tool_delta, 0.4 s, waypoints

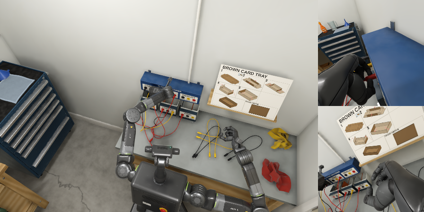R 366 1232 710, -70 42 58, 64 1 77, 9, tips 17 29 106, 18 64 108, 6 43 74, -10 40 66, -22 39 59. L -42 1375 1136, 0 90 43, 94 14 -30, 0, tips 14 -37 105, 19 -57 108, 7 -45 63, -10 -43 56, -22 -42 51. Base. Camera 1602, -1 81 59, 100 1 0

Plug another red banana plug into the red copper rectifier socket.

R500501500t500500500i500500500m500500500r500500500l500500500 L501501502500500500503t500502500i500497500m500500500r500501500l500500500 B500500500
